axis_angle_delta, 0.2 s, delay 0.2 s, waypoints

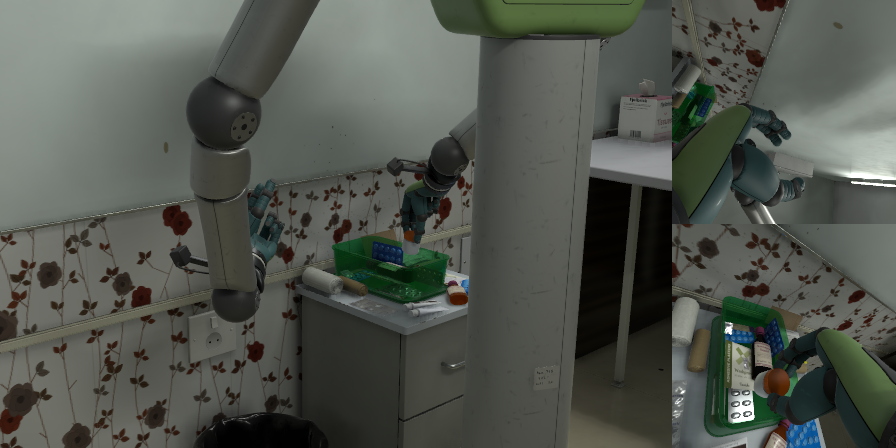R 604 -81 136, 12 3 -99, 99 -5 12, 27, tips 15 25 125, 24 67 125, 6 66 125, -10 43 56, -22 42 51. L 383 275 291, 31 -48 82, -93 3 36, 50, tips 15 -14 124, 24 -80 126, 6 -79 125, -10 -41 66, -21 -39 59. Camera -1028 581 607, 93 -28 -25, -29 -96 1

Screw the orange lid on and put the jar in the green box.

right position: 0.2 0.2 -2.0; rotation: 0.42 0.26 -0.87 0.7; gripper: 1.2; thumb: 0.2 2.9 -1.0; index: -0.4 -1.7 -0.5; middle: 0.0 -1.3 -0.5; ring: 0.0 0.0 0.0; little: 0.0 0.0 0.0
left position: 0.0 0.0 0.0; rotation: 0.95 -0.22 -0.21 0.8; thumb: 0.0 0.0 0.0; index: 0.0 0.0 0.0; middle: 0.0 0.0 0.0; ring: 0.0 0.0 -0.1; little: -0.1 0.0 0.0
